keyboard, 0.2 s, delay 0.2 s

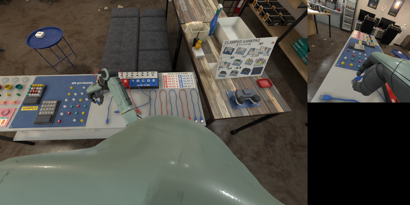R -378 734 393, -7 95 -29, -98 -1 21, 10, tips 19 35 148, 21 78 150, 8 52 89, -14 49 80. Base. Camera 861, 0 88 47, 100 0 0

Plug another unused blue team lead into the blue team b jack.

> f7 w5 i1 x1
